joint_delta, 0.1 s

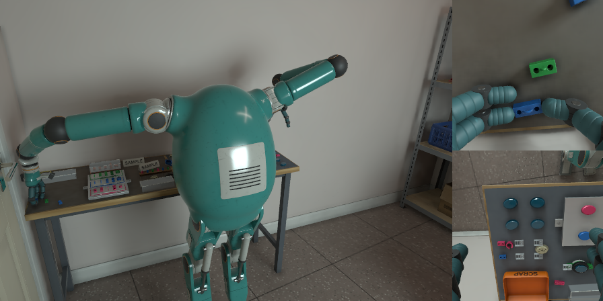R joints 72 127 -70 137 105 -69 -62, 251 -422 221, 0 -1 -100, 0 100 -1, 126, tips 0 -75 146, 12 74 147, -12 74 147. L joints 18 87 -37 60 -77 60 143, 304 713 0, 2 2 -100, -98 18 -1, 25, tips 0 22 130, 12 -19 131, -12 -20 131. Torso joints 470. Base. Camera -1089 453 722, 85 -37 -38, -40 -92 1

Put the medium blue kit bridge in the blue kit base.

Ri500500500m500500500 L500499500499500500500500t500502500i500505500m500499500
